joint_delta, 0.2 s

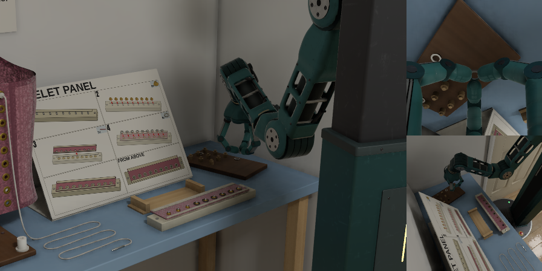R joints -5 19 99 -30 -89 -137, 522 -12 801, 1 0 -100, -71 70 0, 10, tips 0 -13 136, 12 7 136, -12 7 137. Torso joints 617. Base. Camera -1028 729 1391, 88 -36 -30, -37 -93 3

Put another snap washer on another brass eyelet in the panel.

R458457597528472430490t500504497i492495494m508495494 B500500500
